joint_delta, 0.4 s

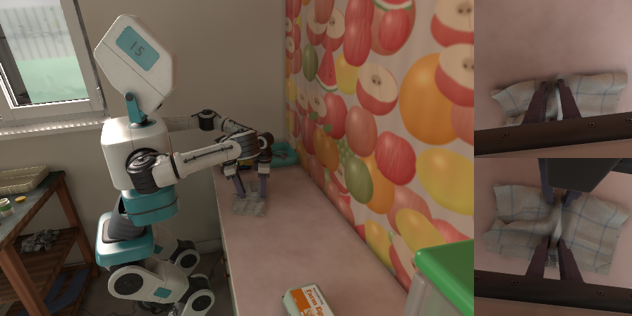R joints 97 7 -109 101 -100 78 122, 427 -4 16, 24 -12 -96, -44 -90 0, 21. L joints 90 -6 -104 54 101 -82 -148, 510 -44 14, -6 3 -100, -44 -90 0, 22. Torso joints 227. Base. Camera 62 -1010 701, 30 85 -43, 93 -36 -8

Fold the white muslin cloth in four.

R497499499496503500492490 L498500501498501500498490 B500500500
